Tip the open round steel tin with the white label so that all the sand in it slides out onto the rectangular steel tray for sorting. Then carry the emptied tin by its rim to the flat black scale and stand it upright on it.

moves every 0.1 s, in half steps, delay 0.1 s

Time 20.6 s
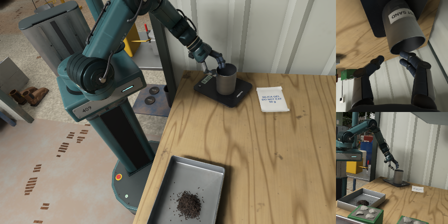C549 R524634411559576471563480575035t500475622i510524623m490524623e462548397

R484440507t500496500i500504500m500504500
R491456504t500490500i500510500m500510500
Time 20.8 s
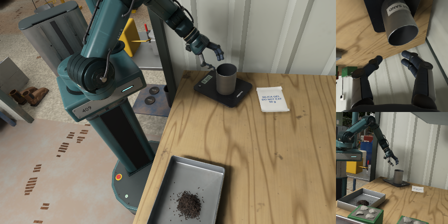C549 R522627412559576471563480575043t500471622i510528623m490528623e459544396

R493472500
R496488500
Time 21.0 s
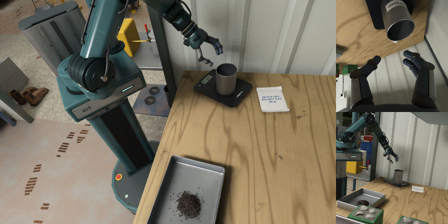C549 R521622412558576471563480575051t500467622i510532623m490532623e458542395

R497496501
hold
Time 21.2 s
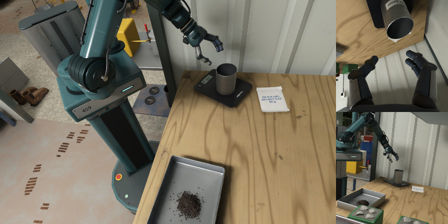C549 R521622412558576471563480575058t500463622i510536623m490536623e458542395

hold
hold
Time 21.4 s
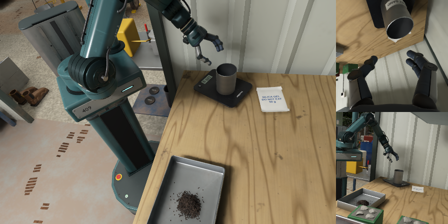C549 R521622413558576471563480575059t500463622i510536623m490536623e458542395

hold
hold
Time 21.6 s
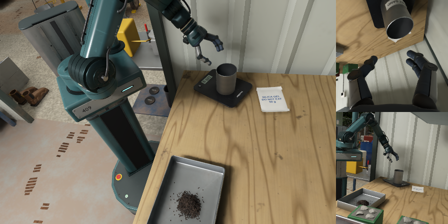C549 R521622413558576471563480575059t500463622i510536623m490536623e458542395

hold
hold
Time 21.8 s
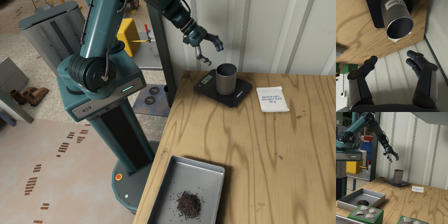C549 R521622413558576471563480575059t500463622i510536623m490536623e458542395

hold
hold
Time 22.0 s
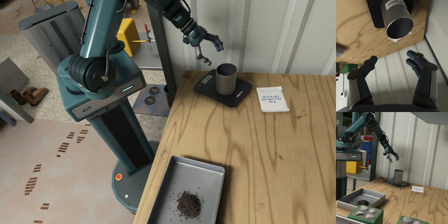C549 R521622413558576471563480575059t500463622i510536623m490536623e458542395

done
